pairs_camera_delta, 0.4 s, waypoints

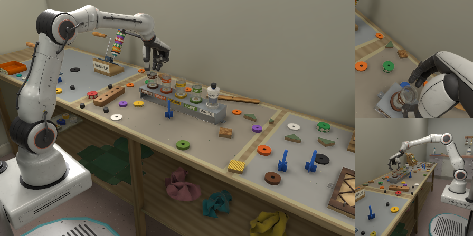R -126 -248 1533, -7 85 52, 44 -44 78, 55, tips 21 28 177, 34 104 179, 9 104 178, -14 57 94, -30 55 85. Base. Camera 1518, 1 -86 -50

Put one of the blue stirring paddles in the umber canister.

position x=+0 y=-17 z=-9 rotation rx=-1.2 ry=+1.8 rz=-3.2 grip=+1 thumb thumb_x=+0 thumb_y=+0 thumb_z=+0 index index_x=+0 index_y=+0 index_z=+0 middle middle_x=+0 middle_y=+0 middle_z=+0 ring ring_x=+0 ring_y=+0 ring_z=-1 little little_x=+0 little_y=+0 little_z=+0 | base forward=+0 left=+0 turn_left=+0.0
